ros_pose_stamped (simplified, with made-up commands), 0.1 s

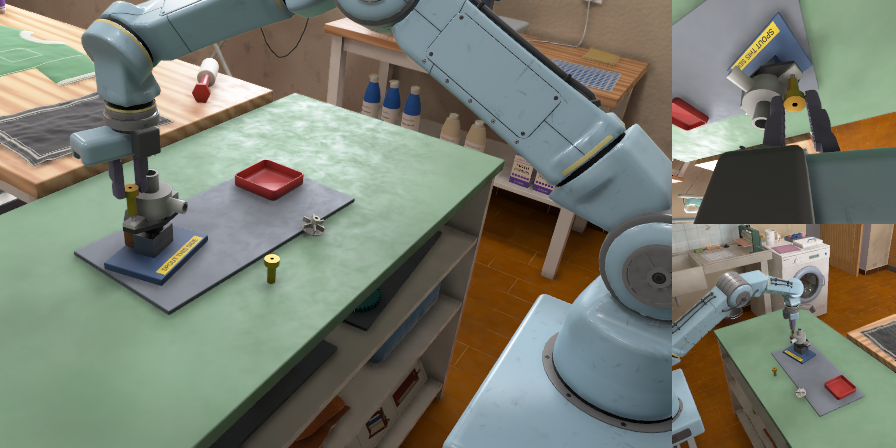R 702 124 148, 0 0 -100, 23 97 0, 22. Base. Camera 72 658 586, 43 -74 -52, -84 -54 9
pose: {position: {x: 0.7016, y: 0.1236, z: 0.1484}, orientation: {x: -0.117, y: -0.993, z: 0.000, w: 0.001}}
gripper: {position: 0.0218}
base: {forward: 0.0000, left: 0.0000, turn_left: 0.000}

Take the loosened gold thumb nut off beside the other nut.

pose: {position: {x: 0.6968, y: 0.1220, z: 0.1656}, orientation: {x: -0.151, y: -0.989, z: 0.000, w: -0.001}}
gripper: {position: 0.0160}
base: {forward: 0.0000, left: -0.0002, turn_left: 0.000}
